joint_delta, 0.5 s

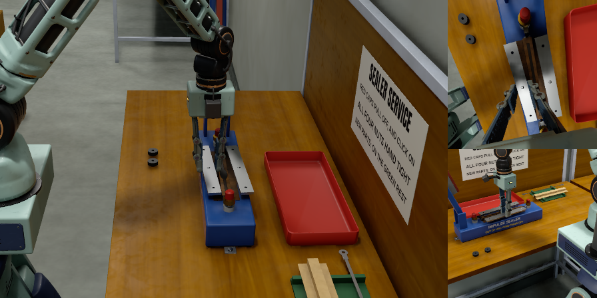R joints 2 31 37 112 -27 45 -44, 429 207 95, 0 0 -100, 100 6 0, 28. Torso joints 383. Base. Camera 324 -1057 806, 9 88 -47, 100 -9 4

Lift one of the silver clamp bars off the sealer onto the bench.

R510485511495515519488472
